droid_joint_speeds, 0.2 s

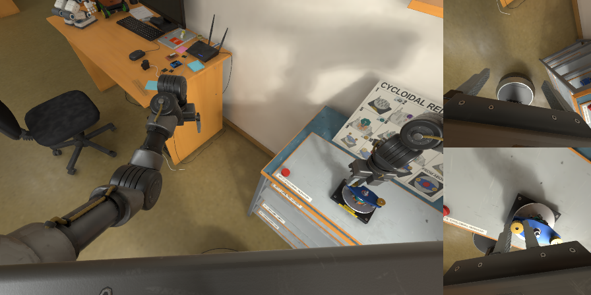R joints 65 70 -96 102 -63 -14 129, 387 -489 105, 0 0 -100, -17 -99 0, 25. L joints 38 -9 -12 68 3 -107 12, 621 121 149, 0 0 -100, 0 -100 0, 110. Torso joints 825. Base. Camera 120 -4 768, 55 -3 -83, -5 -100 0

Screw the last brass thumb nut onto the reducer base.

[-0.07, -0.01, 0.09, -0.02, -0.02, 0.00, 0.66, 0.64, 0.00, 0.00, 0.00, -0.01, 0.00, 0.00, 0.00, 0.00, 0.000, 0.000, 0.000, 0.00]
